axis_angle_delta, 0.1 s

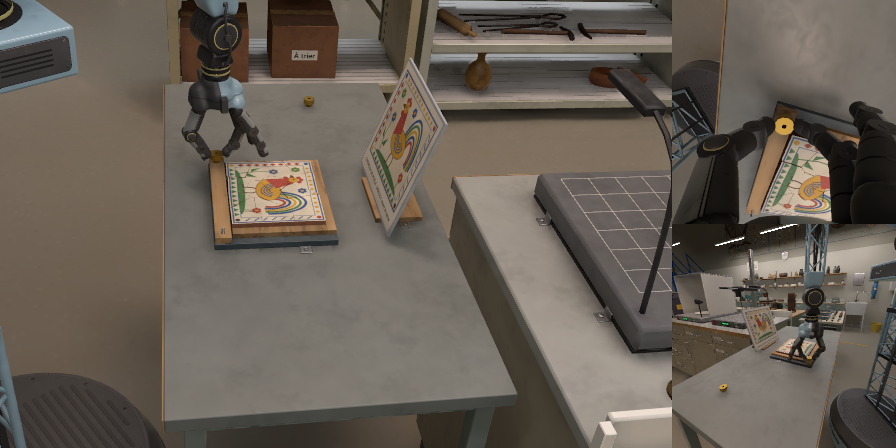R 557 69 61, -1 0 -100, 95 -31 -1, 23, tips 0 -24 176, 30 94 177, 0 23 179, -30 99 175. Base. Camera -353 -1253 1013, 57 58 -58, 75 -66 7

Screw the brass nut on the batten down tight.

position: 0.0 0.0 0.0; gripper: 2.8; thumb: 0.0 -0.3 0.0; index: 0.0 0.1 -0.1; middle: 0.0 0.3 -0.1; ring: 0.0 0.1 -0.1
base: 0.0 0.0 0.0
